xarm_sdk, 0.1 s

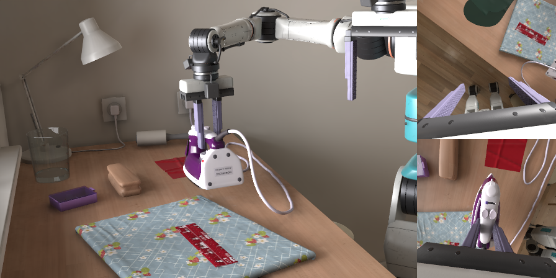R 331 -568 153, 1 1 -100, -80 60 0, 33. L 433 -87 325, 0 0 -100, 0 -100 0, 128. Camera 1655 267 587, -82 -52 -26, -52 85 -5
right.set_servo_cartesian([331.4, -567.9, 153.5, -179.9, 0.7, -126.6])
right.set_gripper_position(219)
left.set_servo_cartesian([432.5, -87.1, 325.4, -179.9, 0.1, 0.0])
left.set_gripper_position(850)

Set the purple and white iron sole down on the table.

right.set_servo_cartesian([293.9, -565.5, 152.5, -179.7, 0.0, -121.6])
right.set_gripper_position(118)
left.set_servo_cartesian([432.0, -86.1, 325.8, -180.0, 0.0, 0.0])
